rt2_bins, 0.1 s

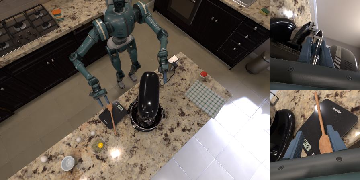R 597 -496 1049, 81 -3 -59, -28 -90 -34, 50. L 744 -25 1196, 81 -43 -39, 31 -23 92, 16. Camera 1003 -461 2080, -34 21 -92, 54 84 0

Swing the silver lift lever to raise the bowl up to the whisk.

0 128 128 128 128 128 128 138 131 125 134 130 129 127 234
